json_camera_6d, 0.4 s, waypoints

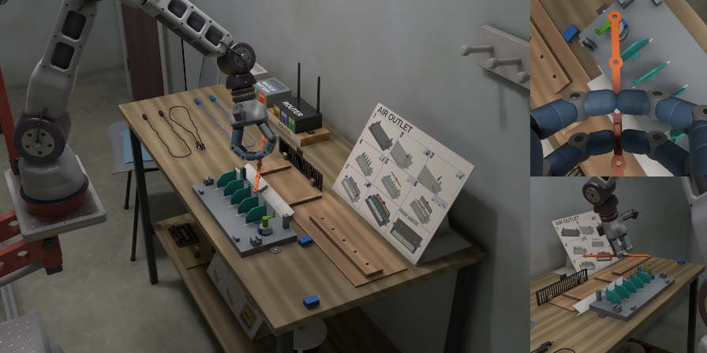R -19 -42 1650, 21 97 16, -95 16 26, 0, tips 19 -8 130, 18 6 130, -18 8 131, -18 -10 131. Base. Camera 980, -1 -85 -52
{"arm": {"position": [-0.019, -0.042, 1.650], "rotation": [-0.228, 0.202, -0.953, -0.952, 0.160, 0.261], "gripper": 0.000, "thumb": [0.019, -0.008, 0.130], "index": [0.018, 0.006, 0.130], "middle": [-0.018, 0.008, 0.131], "ring": [-0.018, -0.010, 0.131]}, "base": [0.000, 0.000, 0.000]}

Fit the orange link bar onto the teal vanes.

{"arm": {"position": [-0.023, -0.018, 1.647], "rotation": [0.244, 0.012, -0.970, -0.936, 0.265, -0.232], "gripper": 0.000, "thumb": [0.019, -0.006, 0.129], "index": [0.018, 0.004, 0.129], "middle": [-0.018, 0.003, 0.129], "ring": [-0.018, -0.005, 0.128]}, "base": [0.000, 0.000, 0.000]}
